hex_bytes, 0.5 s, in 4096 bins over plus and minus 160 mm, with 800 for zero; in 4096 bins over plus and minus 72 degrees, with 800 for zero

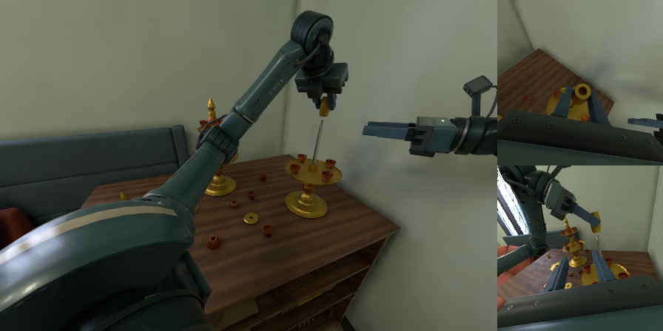R 289 102 386, -75 8 66, 66 0 75, 44. L 225 65 513, 50 69 53, 73 -1 -68, 29. Base. Head 49 27. Camera 443, 0 46 89, 100 0 0

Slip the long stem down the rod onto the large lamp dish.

8008008008008008009926F77FD90C800800800FFF800800800800800
